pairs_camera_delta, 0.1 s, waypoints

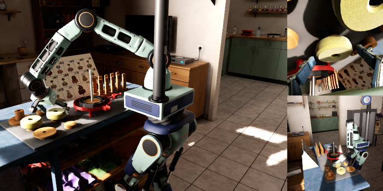R -462 83 1272, 7 51 86, -99 -5 11, 121. Base. Camera 1363, 1 -94 -33

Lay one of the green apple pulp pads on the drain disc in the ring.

position x=+0 y=+1 z=+1 rotation rx=-0.1 ry=+0.3 rz=+0.5 | base forward=+0 left=+0 turn_left=+0.0
